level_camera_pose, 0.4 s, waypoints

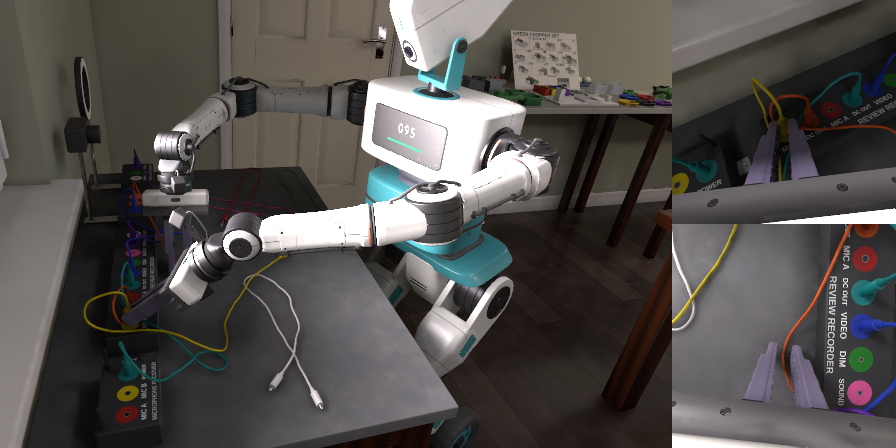R -282 625 909, 6 97 -25, -98 0 -21, 20. L -298 581 690, -73 68 2, 3 0 100, 13. Base. Camera 1370, 4 47 88, 100 -9 0
R430656477506597475402500479020 L426645423427568502503500600013 B500500500

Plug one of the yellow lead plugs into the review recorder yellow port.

R430659477505597475402500479020 L426643423426567502503500600000
